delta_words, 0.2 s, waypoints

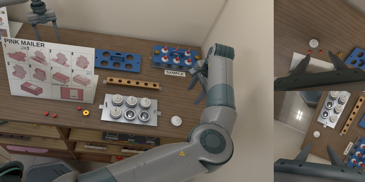R 339 722 464, 0 100 0, -20 0 98, 67. L -388 831 832, 11 97 -22, 89 0 46, 82. Base. Camera 950, 10 84 54, 99 -12 0

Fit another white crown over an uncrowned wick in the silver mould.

R right 0 tipaway 0 L left 33 down 37 away 6 tipnear 1 cw 1 B500500500
